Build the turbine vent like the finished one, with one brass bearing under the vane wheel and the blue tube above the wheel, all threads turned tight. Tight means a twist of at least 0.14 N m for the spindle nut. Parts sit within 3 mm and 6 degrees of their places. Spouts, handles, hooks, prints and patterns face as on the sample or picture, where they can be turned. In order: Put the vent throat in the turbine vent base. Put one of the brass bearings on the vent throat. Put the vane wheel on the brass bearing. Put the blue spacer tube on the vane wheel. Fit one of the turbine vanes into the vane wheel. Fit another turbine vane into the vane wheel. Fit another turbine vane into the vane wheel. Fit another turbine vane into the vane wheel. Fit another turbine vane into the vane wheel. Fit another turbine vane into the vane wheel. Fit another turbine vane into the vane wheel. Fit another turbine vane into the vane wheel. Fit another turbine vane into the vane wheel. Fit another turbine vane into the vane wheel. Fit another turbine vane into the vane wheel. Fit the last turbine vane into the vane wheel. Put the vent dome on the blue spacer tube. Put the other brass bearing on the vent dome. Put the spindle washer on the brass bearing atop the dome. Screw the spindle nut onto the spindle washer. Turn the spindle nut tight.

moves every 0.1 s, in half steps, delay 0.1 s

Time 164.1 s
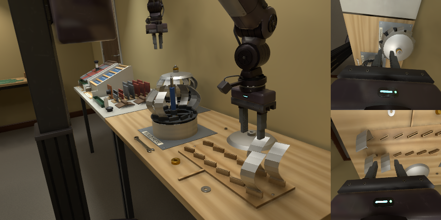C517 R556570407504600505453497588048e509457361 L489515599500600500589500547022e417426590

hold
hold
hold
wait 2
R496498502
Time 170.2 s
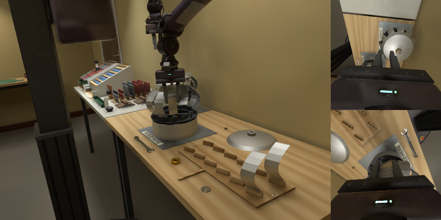C517 R502563484500600500400500504034e537465427 L488515599500600499589500547022e417426590

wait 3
R498502499
R498506499
R500508497
R500510497
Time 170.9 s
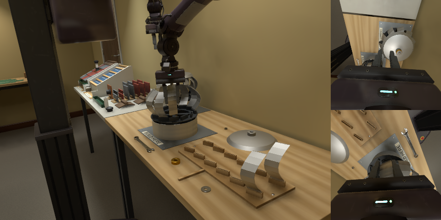C517 R502564485500600500400500503034e537465427 L488515599500600499589500547022e417426590

R500510497
R498510499
R498510499
R497510498
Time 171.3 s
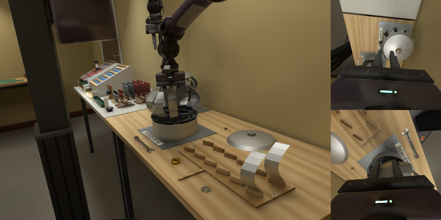C517 R502567485500600500400500503034e536467428 L488515599500600499589500547022e417426590

R500510497
R500510497
R500510497
R500510497
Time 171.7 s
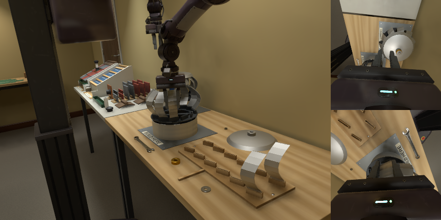C517 R502569485500600500400500503034e536468428 L488515599500600499589500547022e417426590

R500506497
R497502498
hold
hold
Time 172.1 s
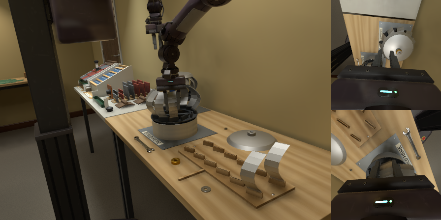C517 R502570485500600500400500504034e536469428 L488515599500600500589500547022e417426590

R500500497
R494500498502504501500
R487500497502512501500
R479500501502520501500
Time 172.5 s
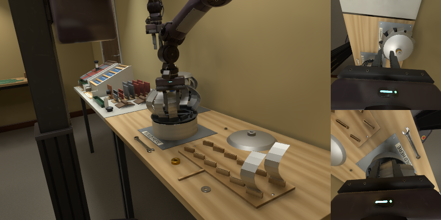C517 R500570485500600501400500508034e536470427 L488515599500600499589500547022e417426590

R473500502500528503500
R468500506500532503500
R467500507500532500500e495514519
R468500508500532500500e494512524
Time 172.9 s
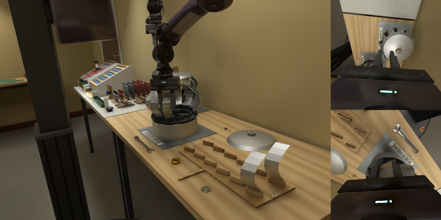C517 R494570486500600501405500531034e535473431 L488515599500600500589500547022e417426590

R469500511500532503500e492514519
R471500511502528501500
R478500508502524501500
R486500505500516500510
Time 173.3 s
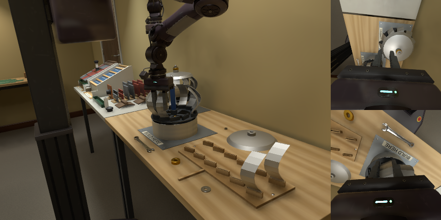C517 R488570489499600501414499551034e533476435 L488515599500600499588500547022e417426590

R494500501500506500508
hold
R500500497
hold
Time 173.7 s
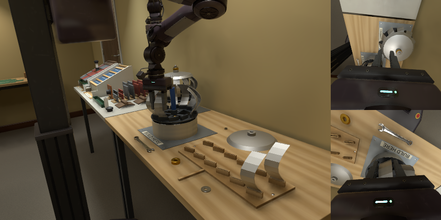C517 R488570489499600501415499553044e533476436 L488515599500600499589500547022e417426590

hold
hold
hold
R500486497
R500470497
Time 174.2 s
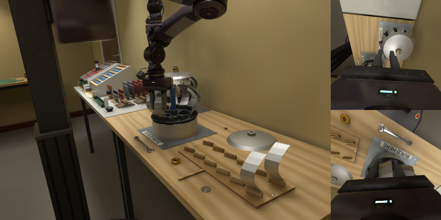C517 R488569489499600501415499553042e533476435 L488515599500600499589500547022e417426590

R500446497500500500503e513450510
R498428496e515418519
R497428498e512422514
R499442494e507430508
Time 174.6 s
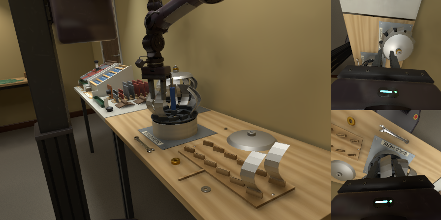C517 R488556489499600501415499553042e535462438 L488515599500600499589500547022e417426590

R506468482500502500500e506448492
R516490467500504500500e509472469
R528504444500508500500e512494436
R540514422501512498500e512500406
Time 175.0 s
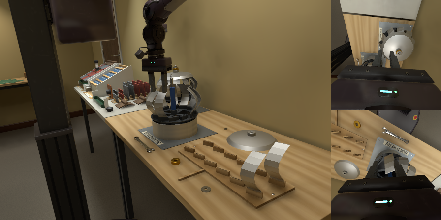C517 R492552482500600501417499556045e537455431 L488515600500600499589500547022e417426590

R548518406503514500500e504498377
R554520395501514498503e493496363
R553520392501514498500e473498355
R554518395501514498500e458502349
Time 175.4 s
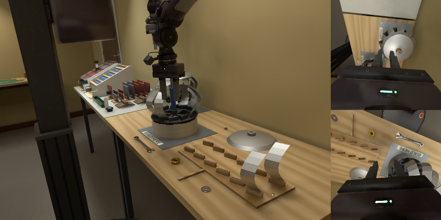C517 R503556460501600502424499565045e535454401 L489515599500600499589500547022e417426590

R554518395501516498500e433516345
R553520392500516500500
R555520393501516498500
R556518394501514498500
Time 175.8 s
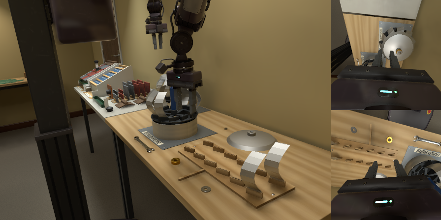C517 R515561437501600503432498573048e517456369 L488515599500600500588500547022e417426590

R556520392501514498500
R555520393501516498500
R555518393500516497500
R554518395501514498500
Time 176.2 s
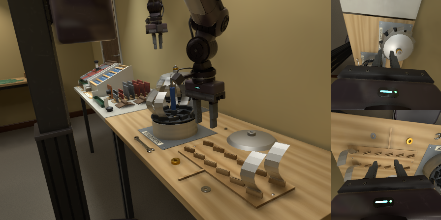C517 R528565414503600504441498581048e498456354 L488515599500600500589500547022e417426590

R554520395501514498500
R554518398501516498500
R548516408500514500500
R539514424500510500500
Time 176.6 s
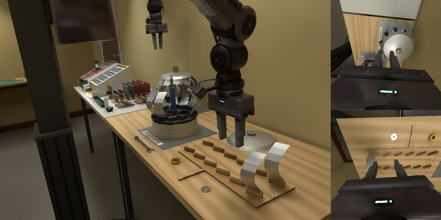C517 R540570391503600505450497587048e490455351 L488515599500600500589500547022e417426590

R528508448500508497500
R513504470
R503500487500502500500
R500498497
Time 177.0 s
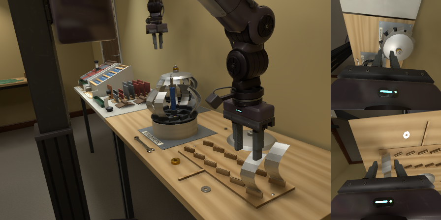C517 R544571383503600505453497588048e490455351 L489515599500600500589500547022e417426590

hold
hold
hold
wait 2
R495498504
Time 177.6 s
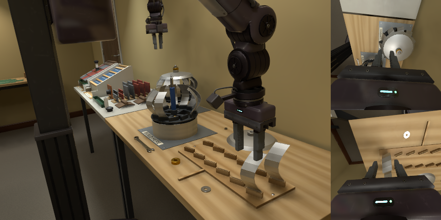C517 R544571383504600505453497588048e490455351 L489515599500600500589500547022e417426590

hold
hold
hold
R499508502
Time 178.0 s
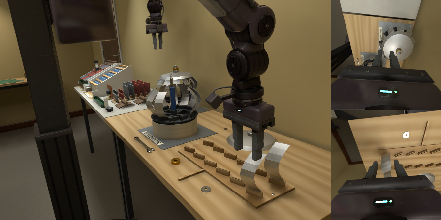C517 R544571384504600505453497588048e490455351 L489515599500600500589500547022e417426590

R498518503498500499500
R499536504
R500554503
R500562503
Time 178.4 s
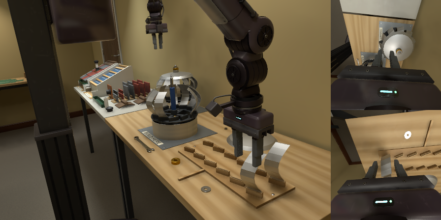C517 R544579384504600504453498588048e497456354 L488515599500600500589500547022e417426590

R500558503501500498474
R499542504
R498526503
R497510500
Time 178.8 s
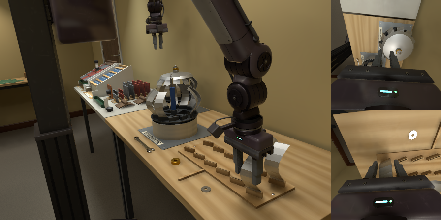C517 R545590385504600505453498588048e504459358 L489515599500600500589500547022e417426590

hold
hold
hold
hold
hold
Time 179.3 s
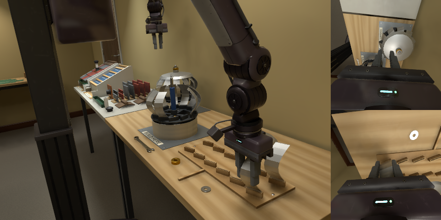C517 R545590385505600505454498589034e504459358 L489515599500600500589500547022e417426590

R496486502
R495474504
R491468511500496500500
R483466525500492500500
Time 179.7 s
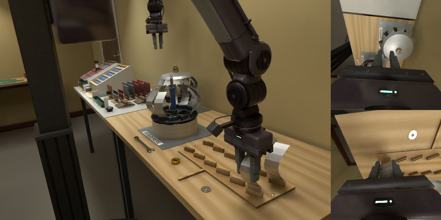C517 R544586385505600504453499588034e501457356 L489515599500600500589501547022e417426590

R472470549499484502500
R465474571499478502500
R459474589497472500500
R453474600497468500500
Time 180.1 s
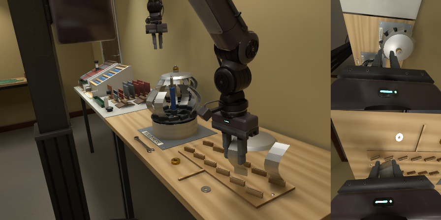C517 R537580400504600504439499579034e501457356 L488515599500600500588500547022e417426590

R449472605497466500500
R449472605497468500500
R450472603499468502500
R450472603499466502500
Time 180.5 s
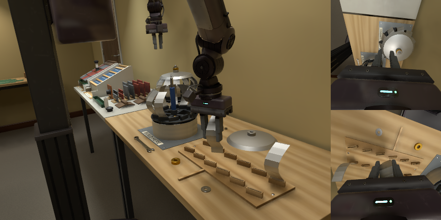C517 R526574423502600502421501561034e510460363 L488515599500600500589500547022e417426590

R450472603499466502500
R450472603499468502500e572516584
R450472603499468502500e573512602
R450472603497466500500e570512612
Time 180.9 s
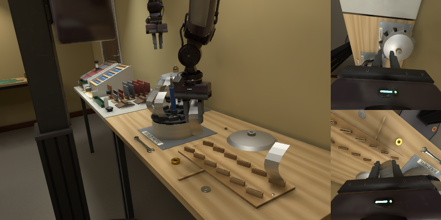C517 R516568447501600502408500539034e526463381 L489515599500600500589500547022e417426590

R452472602497468500500e558512624
R450472600499468502500e544510630
R452474597499468502500e532506626
R456478593500472503500e518504617
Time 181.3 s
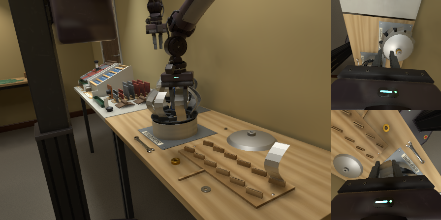C517 R506562469500600500401500515034e536465408 L488515599500600500589500547022e417426590

R469494580502480501500
R484510563500490500500
R494516544500496500500
R499512527
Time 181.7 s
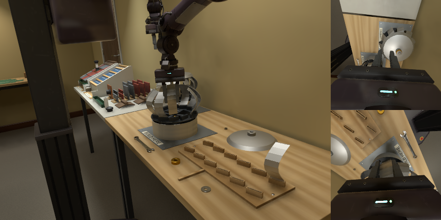C517 R501563484500600499400500505034e536467426 L488515600500600499588500547022e417426590

R500506510
R500502500
hold
hold
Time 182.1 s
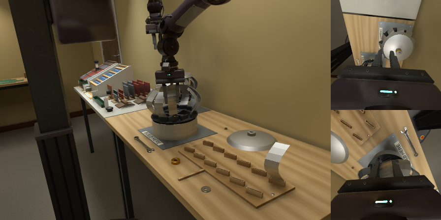C517 R501564486500600500400500505034e536468427 L488515599500600500589500547022e417426590

hold
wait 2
R499498494
hold
R501500496
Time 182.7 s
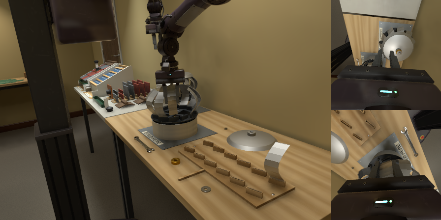C517 R501564486500600500400500505034e536468427 L488515599500600499588500547022e417426590

hold
hold
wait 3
R498500496
R496502495
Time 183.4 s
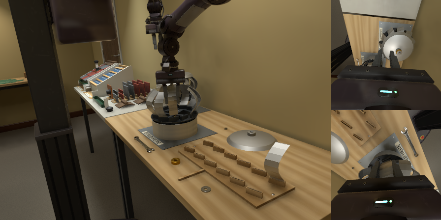C517 R502564485500600500400500505034e536468426 L488515599500600499589500547022e417426590

R496506495502498501500
R498508496
R499510494
R501510496
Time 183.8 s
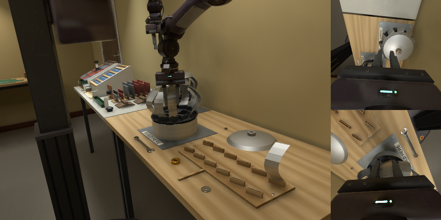C517 R501566485499600500400499504034e536469426 L488515599500600499589500547022e417426590

R500508497
R498508499
R497510498
R498510496
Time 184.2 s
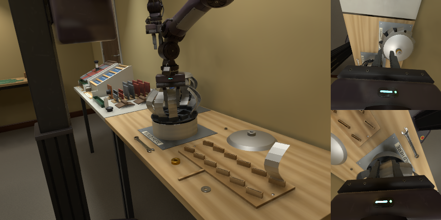C517 R501568485499600500400499504034e536471426 L488515599500600499589500547022e417426590

R500508497
R500508497
R500506497
hold
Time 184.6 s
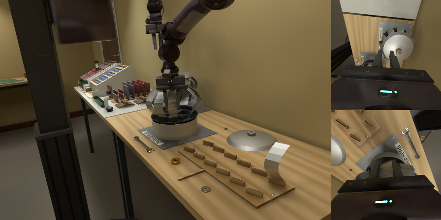C517 R501570485499600500400499504034e536472426 L488515599500600499589500547022e417426590

hold
R491500498501510498500
R483500499501518498500
R474500500500524500500
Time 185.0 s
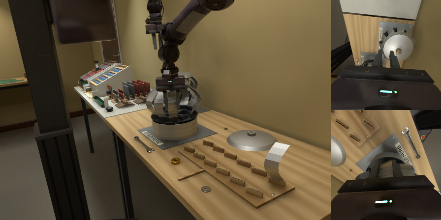C517 R500570485500600501400500509034e535473426 L488515599500600499589500547022e417426590

R472500504500530500500
R471500505500532500500e495510519
R468500508502532501500
R470500510502532501500
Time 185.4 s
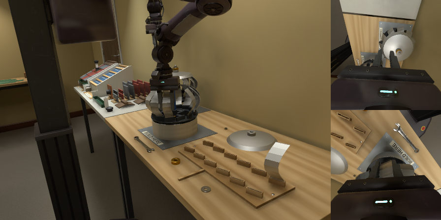C517 R494570486500600501405500531034e534475430 L488515599500600500589500547022e417426590

R473500509500530500500
R478500508500526500500
R482500507500520500510
R490500503500512500508
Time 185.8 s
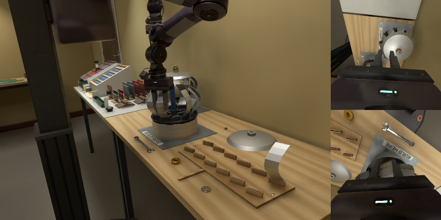C517 R489570489500600501414500551034e532479434 L488515599500600499589500547022e417426590

R496500499
hold
hold
hold
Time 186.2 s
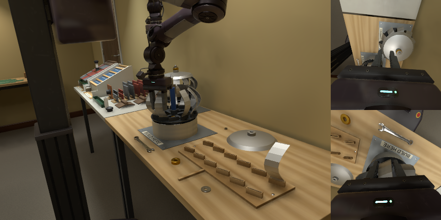C517 R488570489500600501416500554042e532479434 L488515599500600499589500547022e417426590

hold
hold
R498486499502500501503e506478505
R498470499e510458513
R500444497e513438515
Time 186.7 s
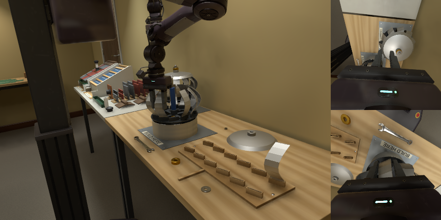C517 R488567489500600501416499554042e533474436 L488515599500600500589500547022e417426590

R498426496e514412521
R500428497e509414517
R501442493e503428510
R509466482500502500500e506448489
